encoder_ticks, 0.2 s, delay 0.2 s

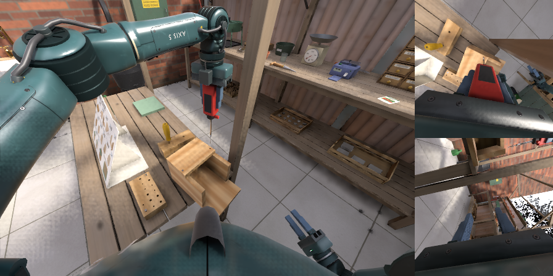R joints 27 57 -118 77 -98 -84 73, 316 -326 14, 91 41 0, -1 2 100, 51. L joints 105 0 -96 52 -74 95 -158, 550 -13 374, -1 -1 -100, -50 -87 1, 42. Torso joints 482. Base. Head 0 44. Camera 112 0 633, 72 0 -70, 0 -100 0
2356,2694,711,2923,928,1092,2882,51,3239,2050,957,2636,1205,3125,245,42,482,0,0,2048,2048,2549

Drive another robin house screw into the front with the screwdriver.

2356,2694,711,2923,928,1092,2882,51,3232,2043,953,2622,1198,3117,237,32,482,0,0,2048,2048,2549
